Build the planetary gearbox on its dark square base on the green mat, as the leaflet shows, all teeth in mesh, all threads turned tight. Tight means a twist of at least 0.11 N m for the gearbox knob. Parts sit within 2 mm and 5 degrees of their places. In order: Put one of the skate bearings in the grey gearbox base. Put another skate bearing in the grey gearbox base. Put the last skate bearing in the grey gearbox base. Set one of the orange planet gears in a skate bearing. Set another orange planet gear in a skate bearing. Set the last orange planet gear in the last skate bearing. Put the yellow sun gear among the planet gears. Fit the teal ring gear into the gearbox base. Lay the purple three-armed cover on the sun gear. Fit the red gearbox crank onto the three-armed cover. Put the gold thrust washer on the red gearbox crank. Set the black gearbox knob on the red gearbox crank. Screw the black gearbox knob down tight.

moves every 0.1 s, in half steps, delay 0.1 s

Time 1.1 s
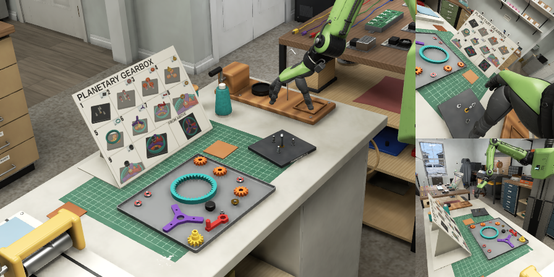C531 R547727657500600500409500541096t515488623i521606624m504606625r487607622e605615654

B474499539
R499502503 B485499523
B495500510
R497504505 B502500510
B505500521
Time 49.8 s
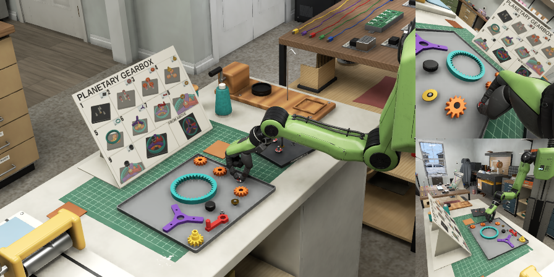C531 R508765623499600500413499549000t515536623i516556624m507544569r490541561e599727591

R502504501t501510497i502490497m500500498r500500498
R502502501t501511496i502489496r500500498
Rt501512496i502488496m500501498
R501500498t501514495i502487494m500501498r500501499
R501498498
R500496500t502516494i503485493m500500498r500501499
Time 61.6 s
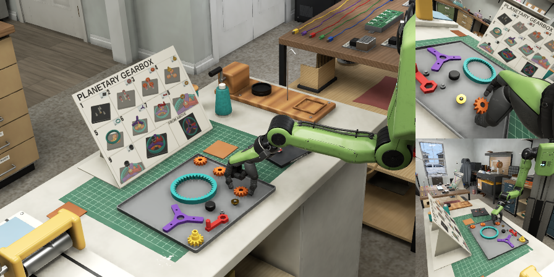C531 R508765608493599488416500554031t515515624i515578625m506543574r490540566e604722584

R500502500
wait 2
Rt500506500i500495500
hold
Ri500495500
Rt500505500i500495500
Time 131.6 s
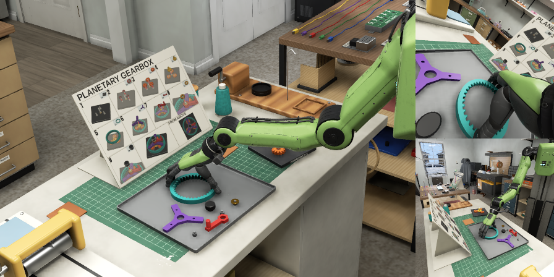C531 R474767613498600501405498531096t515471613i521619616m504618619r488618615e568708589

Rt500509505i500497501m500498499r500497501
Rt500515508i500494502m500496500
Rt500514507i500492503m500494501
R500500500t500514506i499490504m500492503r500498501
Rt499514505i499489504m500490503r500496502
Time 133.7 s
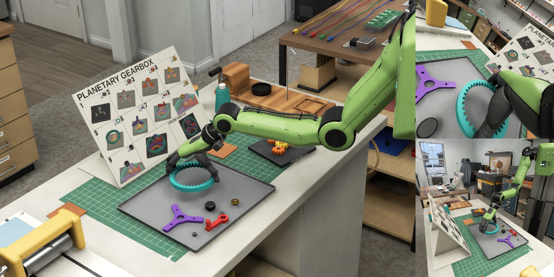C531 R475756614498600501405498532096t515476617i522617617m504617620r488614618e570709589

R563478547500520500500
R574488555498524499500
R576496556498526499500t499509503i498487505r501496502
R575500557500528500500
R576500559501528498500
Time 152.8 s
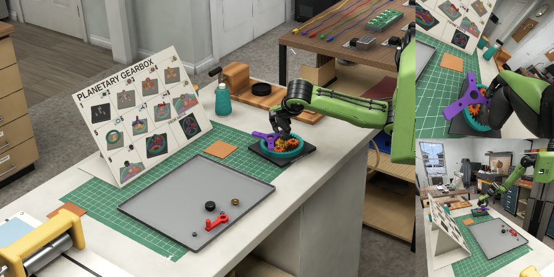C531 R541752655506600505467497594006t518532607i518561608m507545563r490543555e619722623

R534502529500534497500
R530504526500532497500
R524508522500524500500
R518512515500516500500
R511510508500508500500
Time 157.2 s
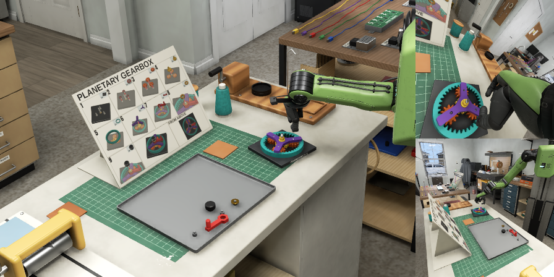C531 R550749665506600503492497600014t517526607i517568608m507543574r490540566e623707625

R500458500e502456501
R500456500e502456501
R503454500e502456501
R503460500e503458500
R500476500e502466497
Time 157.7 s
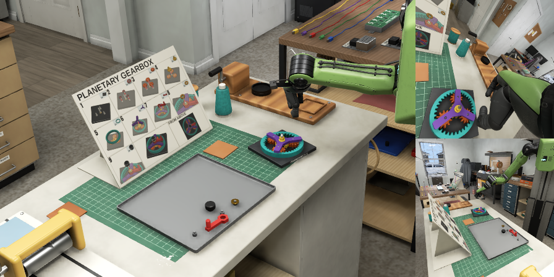C531 R550737665506600503492497600014t517526607i517568608m507543574r490540566e623695625

R500490500e500484497
hold
hold
hold
hold
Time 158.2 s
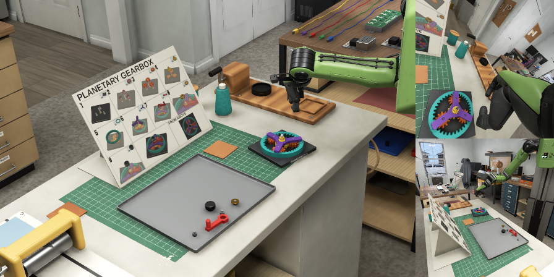C531 R550734665506600503492498600014t517526607i517568608m507543574r490540566e623690625

hold
Rt501497504i500504506m499500504
Rt501488513i500516515m498505522
Rt502476517i504529516m498528543
Rt500469512i506530509m501552544
Rt498474504i505519501m502553528
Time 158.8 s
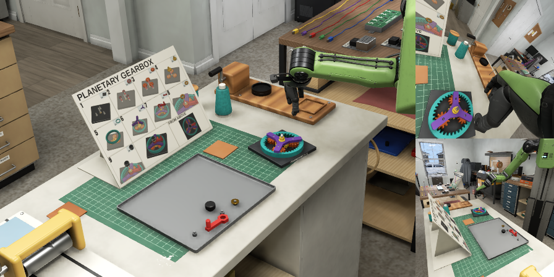C531 R550734665506600503492498600050t519509622i519593625m505556609r490540566e623690625

Ri503508499m501538508
Rt497494498m500518500
hold
hold
Rt500499500
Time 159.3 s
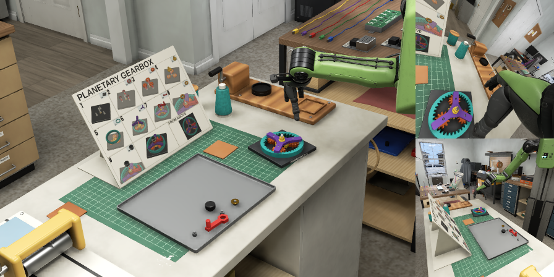C531 R550734665506600503492498600096t515489623i523605624m506606625r490540566e623690625

hold
hold
hold
B500500507
B500500519
R497500498500498500500 B500500534
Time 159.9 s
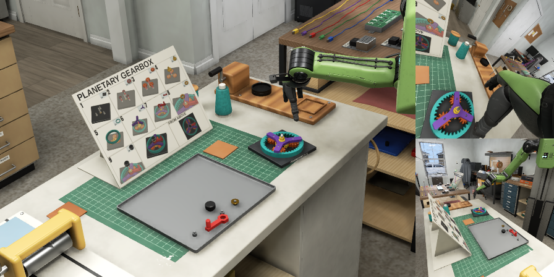C531 R549734664506600503490498600096t515488623i523605624m506606625r490540566e623690625

B500500547
B500500558
B500500565
R499498499 B500500570
B500500573
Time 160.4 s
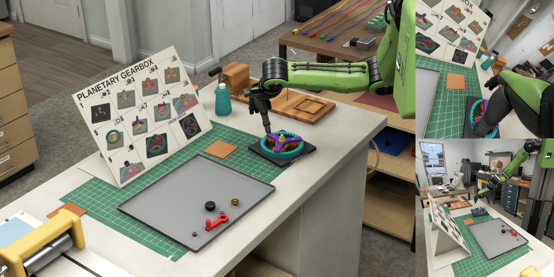C531 R522734647505600504469498595096t515488623i523605624m506606625r490540566e605690623

B500500574
B500500571
B500500565
B500500556
B500500545
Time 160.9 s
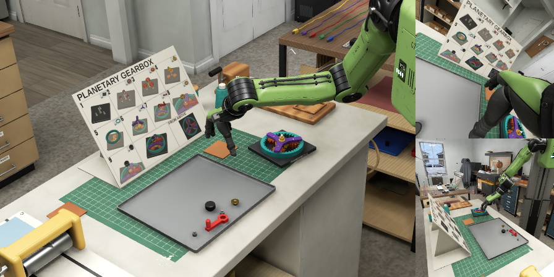C531 R494734616504600505445498584096t515488623i523605624m506606625r490540566e579690616

R501500502 B500500533
B500500520
R503502501
hold
hold
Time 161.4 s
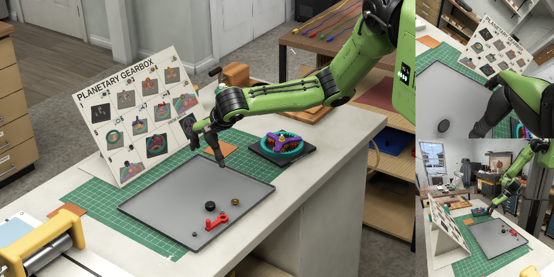C531 R487734605504600506438498579096t515488623i523605624m506606625r490540566e570690611

R500498500
hold
hold
hold
hold
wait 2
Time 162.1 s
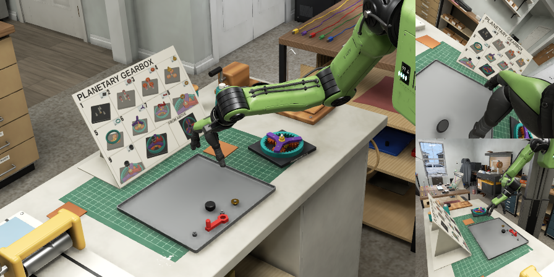C531 R487734606503600506438498579096t515488623i523605624m506606625r490540566e571690611

hold
R500500496500498500500t500502501i500498501m500499500
R499506481498486501500t500514501i500489501m500491500
R498512464498472501500t500516501m500488500
R498516453498464501500t500513501i500489500m500488500
R498518447498462501500i501490499m500488500
R498520442496464502500i500489500m500488500
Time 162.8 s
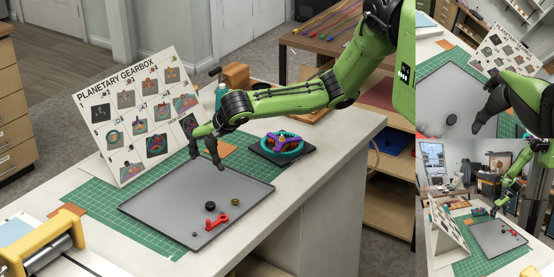C531 R487736599502600505425498566077t515502626i523593626m506595625r490540566e573692610

R497520441496466502500t500500498i500489500m500488500
R497522434496466502500t500506499i500488500m500488500
R495526429496468500500t500509500i500488500m500488500
R496530426496468500500t500510500i500488500m500488500
R496534431496470502500t500511500i500495500m500493500
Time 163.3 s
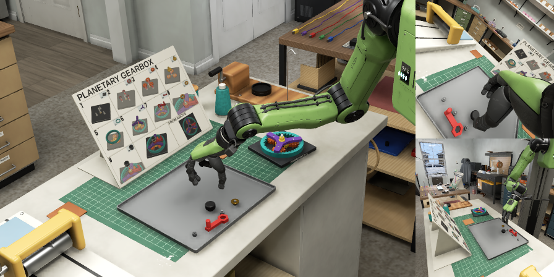C531 R486742582501600502408500539052t515509625i524575625m506576625r490540566e577698601

R497538445496476502500t500510500i500495500m500495500
R499538461498482501500t500511500m500497500
R500534478498488501500t500502499i500497499m500497499
R501528491500494500500t501512497i499492498m500492498r500500498
R502516499t500503500i500499500m500499500r500500501
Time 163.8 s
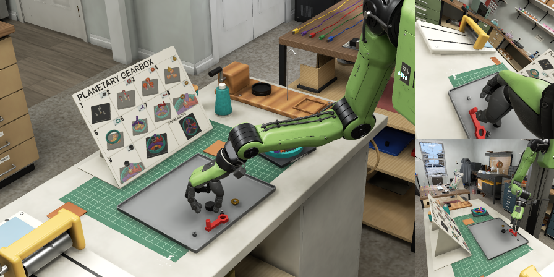C531 R485751569500600500402500518028t515524625i524567625m506567625r490540566e579703591

Rt501513497i500495499m500496498r500500499
Rt499498501i501504501m500504501r500500501
R500500500
R500502500
R500514500500498500500t500498501
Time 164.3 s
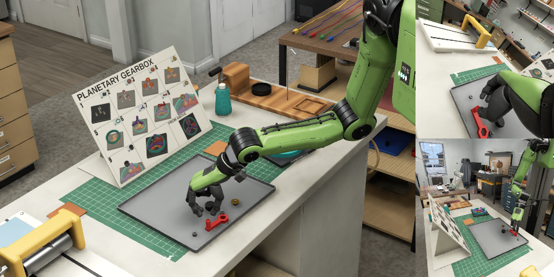C531 R485754569500600500402500518021t515529624i524565625m506565625r490540566e579703590

R503528501
R503532501500498500500
R500528500500496500500
R500522500
R500516500
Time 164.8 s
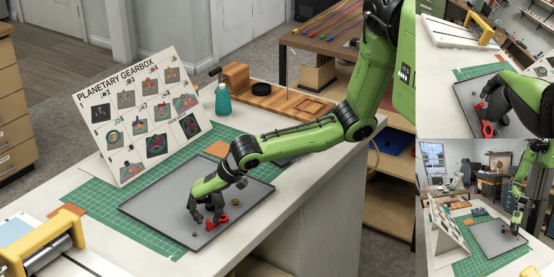C531 R485760570500600500401500515024t515527625i524566625m506567625r490540566e580703589

R500508500
hold
R500500500
hold
Rt500505500i500496500m500496500
Rt500506500i500495500
Rt500506500m500495500
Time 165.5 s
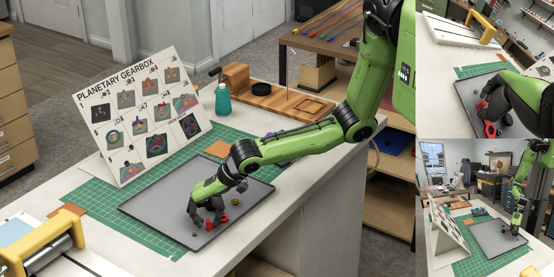C531 R485762570500600500401500515023t515528625i524566625m506566625r490540566e579703588

Rt500505500i500495500m500495500
Rt500505500i500495500m500495500
Rt500505500i500495500m500495500
Rt500505500i500495500m500495500
Rt500500499m500498500
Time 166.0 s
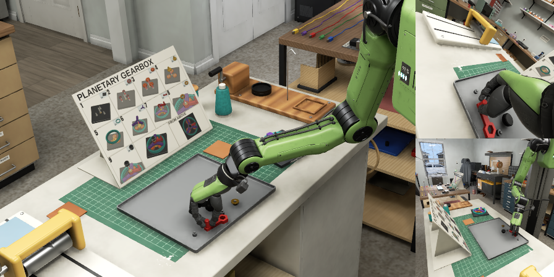C531 R485762570500600500401500515007t515536625i524558626m506558625r490540566e579703588

Rt500506498i499498499m500499499
Rt501511496i498497498m500497498r500500497
Rt501515495i498496498m500495497
Ri499494498r500500497
Rt501512496m500494497r500500497
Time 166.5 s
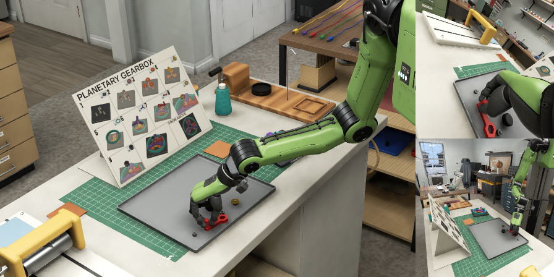C531 R485762570500600500401500515004t515539624i524557625m506557625r490540564e579703588

hold
Rr500500497
hold
Rr500501497
hold
R501500497
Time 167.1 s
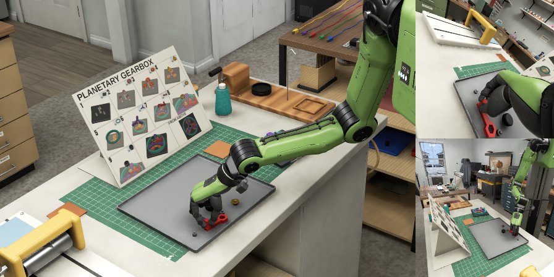C531 R485762570500600500401500515003t515539624i524556625m506557625r490541559e579703588

Rr500501498
hold
R500500500
hold
R500498500
R500492500
R500486500
R500480500500502500500
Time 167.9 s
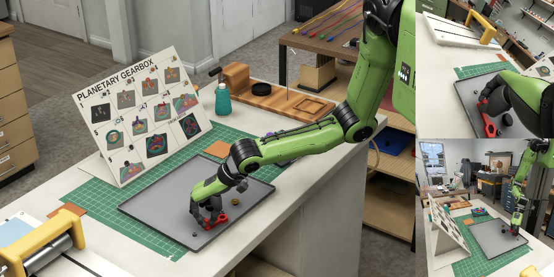C531 R485762569500600500401500515003t515539624i524556625m506557625r490542556e580703588

R500470500500504500500
R500462500500504500500
R500460500500506500500
R500464500
R499474498500504500500
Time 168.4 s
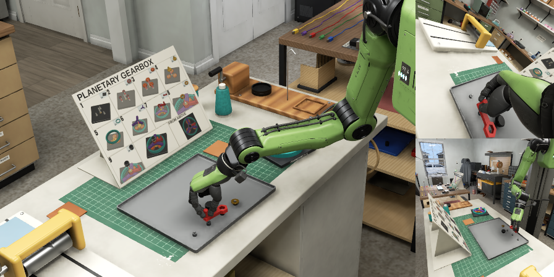C531 R485753570500600500402500518003t515539624i524556625m506557625r490542556e579703590

R499488498
hold
hold
B500500497
B500500487
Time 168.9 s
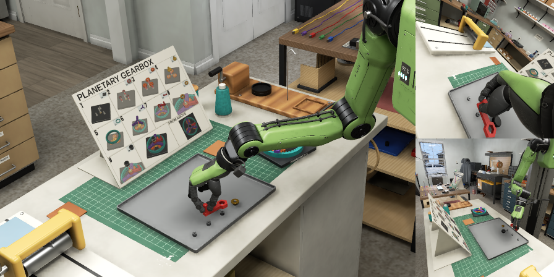C531 R485750569500600500402500520003t515539624i524556625m506557625r490542556e579702591

B500500472
R503500501 B500500458
R503500503 B500500446
B500500437
R501500502 B500500431
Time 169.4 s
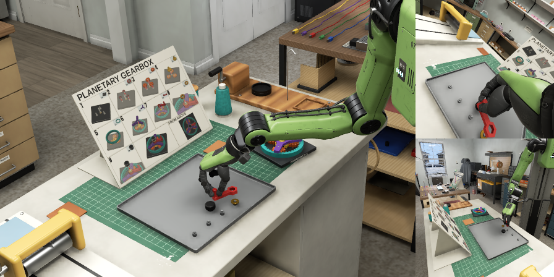C531 R493750589500600500406500534003t515539624i524556625m506557625r490542556e587702596

B500500428
B500500428
B500500432
B500500438
Rt502511497i498494498m500493497r500501500 B500500446
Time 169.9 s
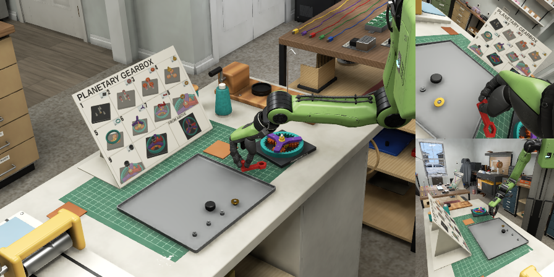C531 R514750620500600500418500558003t515539624i524556625m506557625r490542556e606702602

B500500457
R498498499 B500500471
B500500486
R497500498
hold
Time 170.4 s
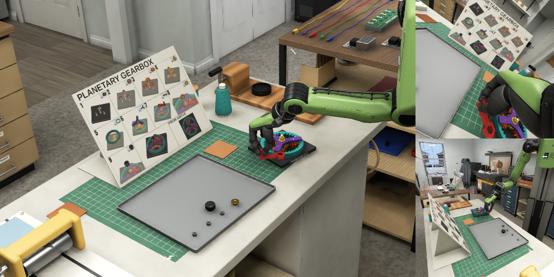C531 R525750632500600500426500567003t516538625i524556625m507557625r490543556e617702603

hold
hold
hold
R503484510500506500500
R503468522502512501500
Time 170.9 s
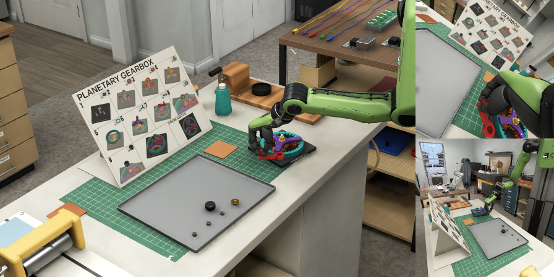C531 R525750632500600500426500567003t516538625i524556625m507557625r490543556e616702603

R504470544502520501500
R508482565503526500500
R511490577503530500500
R511496581503530500500
R512498580503530500500
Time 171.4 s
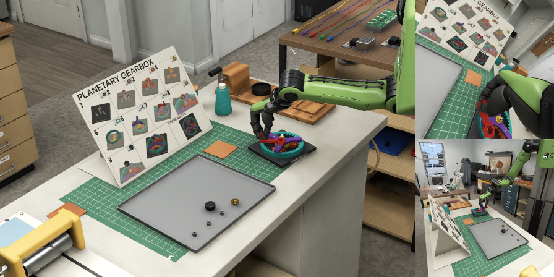C531 R527744647500600501443499582003t516538625i524556625m507557625r490543556e615699612

R513498575503528500500
R511502564503522500500
R508504552502518501500t500511496
R506510538500512500500
R505512524
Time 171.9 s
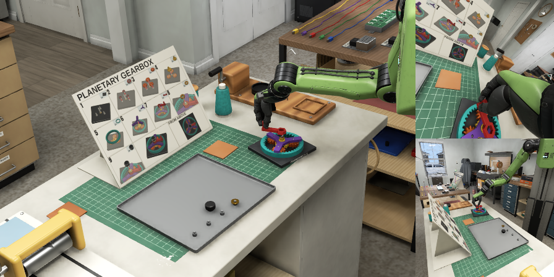C531 R529745664500600502462498592003t516539625i524556625m507557625r490543556e611694620

R503508510
R502502504
hold
R500498500500500500500
hold
R500504500500500497500
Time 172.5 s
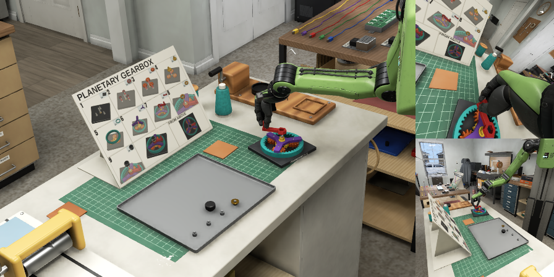C531 R530747667500600502463498593003t515538624i524556625m507557625r490543556e610694620

R499508502498500493500
R497516498498496493500
R496520495500492497500
R501516496500494500500
R501508498
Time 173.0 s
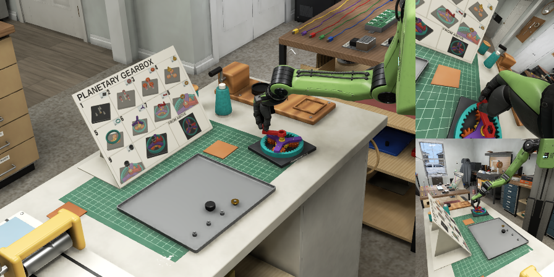C531 R529750666504600501460500592003t515538624i524556625m507557625r490543556e608694619

R502504501
hold
R498504499500498500500
R500508497500496500500
R500510497500496500500
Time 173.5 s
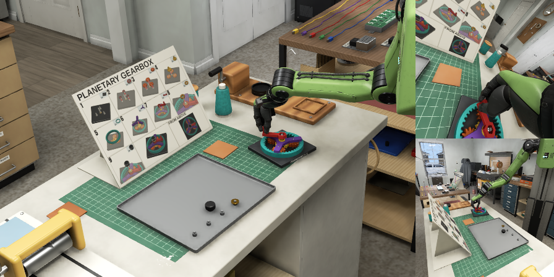C531 R529752666504600501459500591003t515538624i524556625m507557625r490543556e608695619

R500510497500496500500
hold
hold
hold
hold
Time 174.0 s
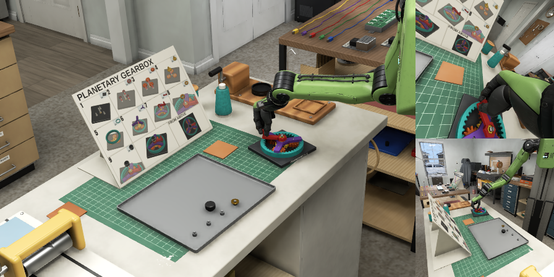C531 R529754666504600502456500590003t515538624i524556625m507557625r490543556e608695618

hold
R502500501
hold
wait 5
R502498507500504500500t500509497i499496498m499494497
R505498514500508500500t500507498i499497499m499495498
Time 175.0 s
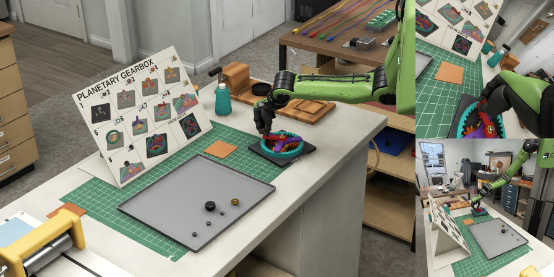C531 R529754666504600502456500590003t515538624i524556625m507557625r490543556e608695618

R509500522500512500500t500506498m499496498
R515500527499516502500t500505498
R521500529500518503500m500498499r500500501
R526500528502520501500t498505498
R533498523500522500500m501499500r500499502
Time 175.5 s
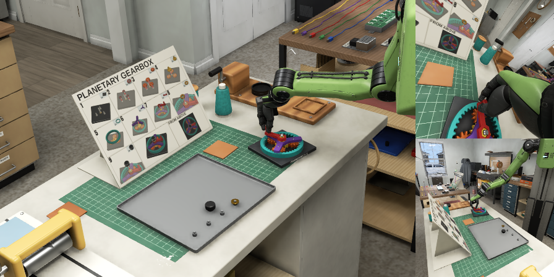C531 R532754672502600501468500595004t517538624i524557626m505556625r490543556e608693621

R535498520500522500500t497504499i500497499
R536500512502522501500
R538500506500522503500m500499499r500500501
R538500499500520500500
R538500494500518500500
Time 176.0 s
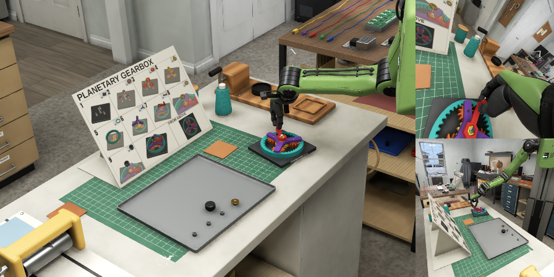C531 R542754676501600500488500599005t515537625i524558626m506555625r490542558e613692623

R537500488500516500500
R532500482500512503500t500505499m500501501r500499501
R523500483500508503500
R517500485
R507500490
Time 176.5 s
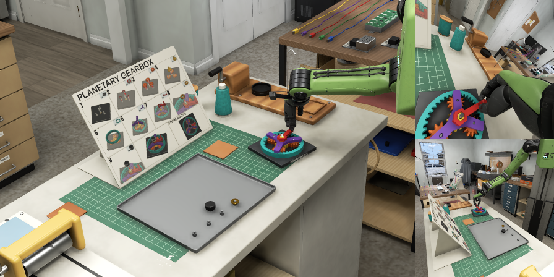C531 R551753673499600500502500600004t515538625i525558626m506556625r490541559e620691624

Ri499495498m500499499
hold
R500500500t501504498
hold
Rt501504499i499497499
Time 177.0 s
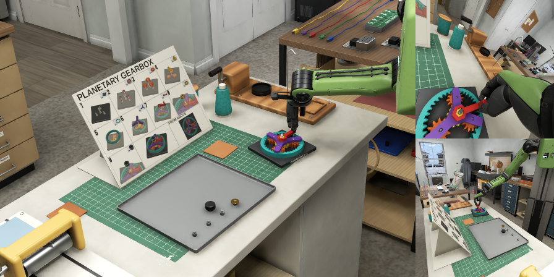C531 R552754672500600500502500600004t514538625i525557625m506556625r490541559e622691623

Rt500501500i500499500m500500501
Rt500500501i500501500m500501500
Rt500498500i500502500m500503500
Rt500497500i500503500m500504500
Rt500495500i500504500m500505500
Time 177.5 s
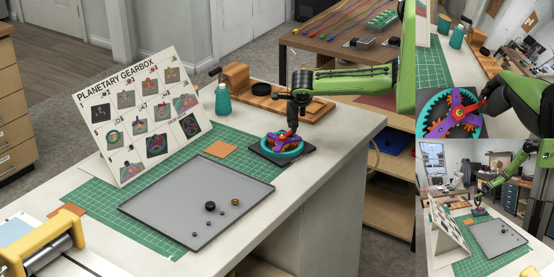C531 R552754672500600500502500600007t514536625i525559626m506557625r490541559e622691623

Rt500492500i500507500m500506500r500499503
Ri499504500m500505500r500499505
Rr500499505
Rt501499500
Rr500500502
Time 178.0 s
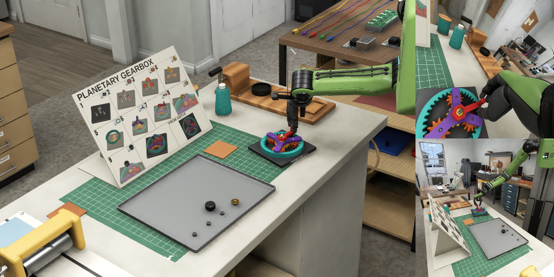C531 R552753672500600500502500600022t514528625i524565626m506565625r490540564e622691623

hold
hold
R500490500500508500500t500499500i500501500m500501501
R500480500500516500500
R497472500500522500500m500501500
R497470500500526500500
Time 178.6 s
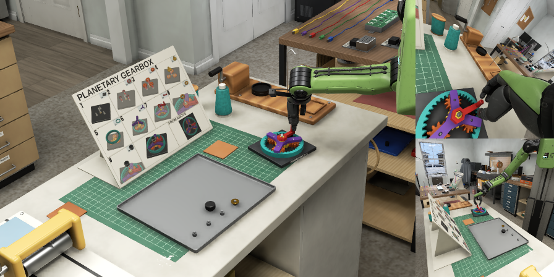C531 R552751672500600500510500600024t515527625i524566626m506566626r490540566e621691624

R499474502500524500500
R498480503500518500500
R498494506498504499500
R498510506498492499500
R499510504500490500500
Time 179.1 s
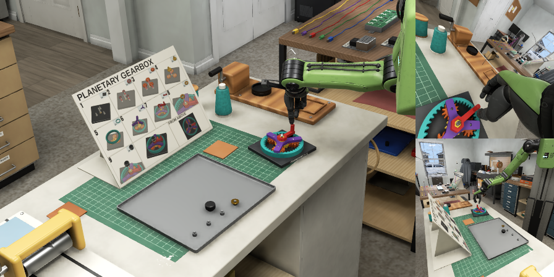C531 R551746673500600500523500597024t515527625i524566626m506566625r490540566e616690625

hold
R500500500
hold
R498502499
R500510500500492500500
R500520500500484500500
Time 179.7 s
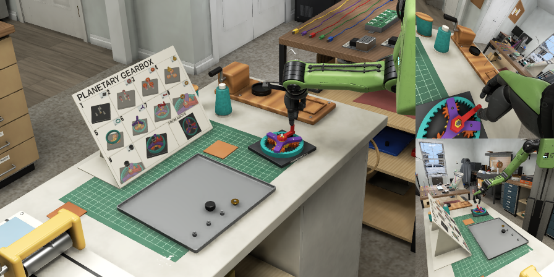C531 R551748673500600500520500598024t515527625i524566626m506566625r490540566e617690625

R500526500500480500500
R500526500500480500500
R500522500500484500500
R500516500500488500500
R498508499500492500500
